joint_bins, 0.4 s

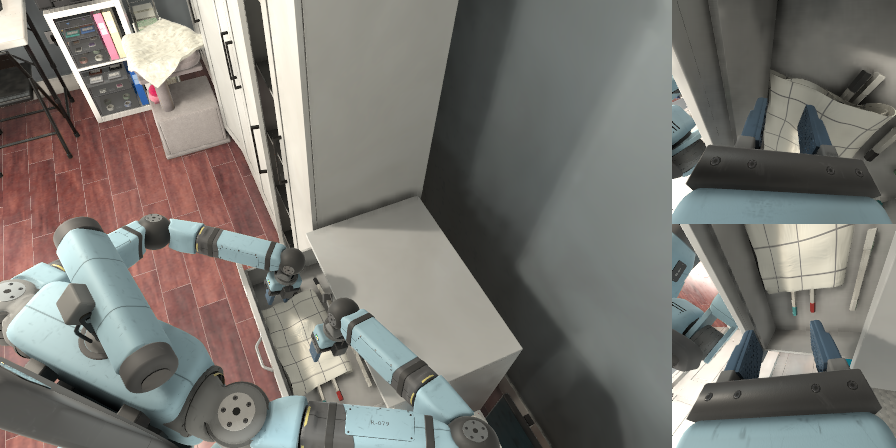R joints 93 76 -111 136 93 -73 12, 337 -322 940, -20 19 -96, 69 -67 -28, 60. L joints 66 -1 -92 76 79 -101 126, 481 -87 819, -26 25 -93, 67 -65 -36, 40. Torso joints 289. Camera -128 -565 2162, 55 25 -79, 40 -92 -1

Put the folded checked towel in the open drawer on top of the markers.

128 128 128 128 128 128 128 163 129 137 132 149 102 159 136 109 128
